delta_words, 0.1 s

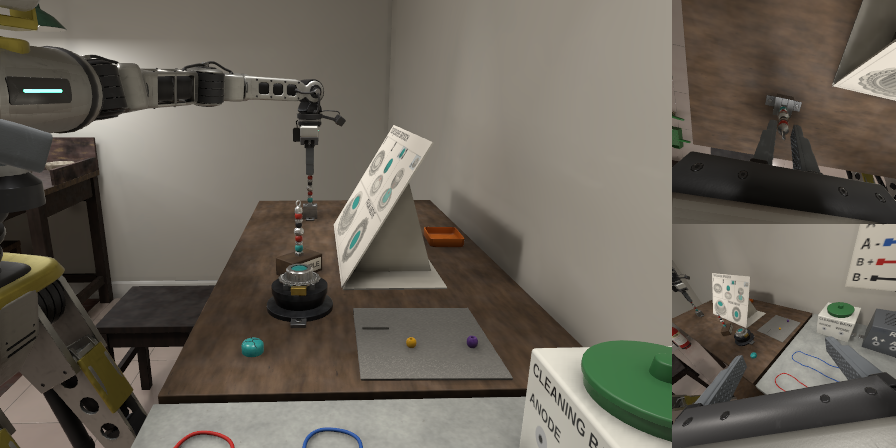R -199 33 287, 71 38 59, 67 -9 -74, 110. L -71 209 1313, 0 100 0, 3 0 -100, 21. Base. Camera 346, 0 27 96, 100 0 0

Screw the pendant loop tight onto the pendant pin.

R right 0 L right 0 ccw 28 B500500500
